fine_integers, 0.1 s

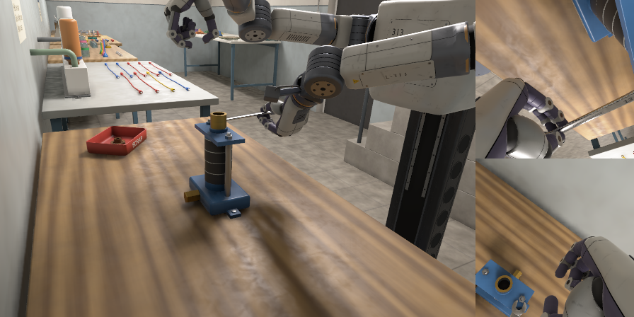R 683 -118 1072, -21 20 -96, 98 4 -20, 14, tips 17 26 106, 17 67 108, 7 44 74, -10 40 66, -22 39 60. L 528 -90 923, -7 -99 -8, 14 -9 99, 0, tips 13 -40 123, 24 -51 125, 7 -53 125, -10 -43 56, -22 -42 51. Base. Camera 1021 542 1136, -51 -77 -38, -84 55 3
68277,-11794,107156,-19987,-20274,-17,1411,1730,2637,10634,1713,6732,10812,659,4364,7371,-985,3995,6576,-2160,3904,5952,52767,-9014,92344,16509,654,-1637,0,1308,-3982,12256,2436,-5137,12517,670,-5336,12471,-1025,-4261,5614,-2222,-4219,5121,0,0,0

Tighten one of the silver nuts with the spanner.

68268,-11803,107139,-19986,-20275,-19,1396,1725,2644,10633,1725,6745,10827,660,4334,7319,-989,3986,6576,-2173,3905,5918,53148,-9174,92344,16508,646,-1617,43,2101,-7183,10555,1816,-3278,11528,420,-3515,11275,-1059,-4206,5600,-2184,-4225,5117,1,7,2
